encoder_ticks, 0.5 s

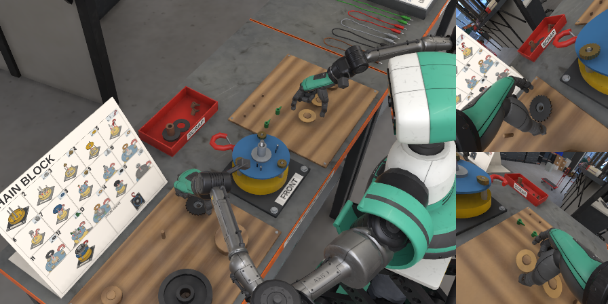R joints 101 88 -95 136 73 -51 42, 421 -206 929, -5 20 -98, 96 26 1, 52, tips 15 1 124, 15 93 126, 6 43 74, -10 41 66, -21 39 60. L joints 119 77 -111 118 77 -52 27, 509 259 941, 0 0 -100, -94 33 0, 87, tips 15 4 125, 24 -98 125, 6 -97 125, -10 -40 66, -22 -39 59. Torso joints 218. Base. Camera 23 837 2048, 35 -53 -77, -83 -56 0
3193,3051,965,3601,2878,1469,2531,52,15,1,124,15,93,126,6,43,74,-10,41,66,-21,39,60,3401,2919,782,3392,2928,1454,2355,87,15,4,125,24,-98,125,6,-97,125,-10,-40,66,-22,-39,59,218,0,0,2048

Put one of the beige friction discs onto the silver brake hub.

3165,3051,948,3602,2836,1498,2545,33,15,13,124,15,79,126,6,43,73,-10,41,66,-21,39,59,3401,2919,782,3393,2927,1453,2355,87,15,4,125,24,-98,125,6,-98,125,-10,-40,66,-21,-39,59,218,0,0,2048
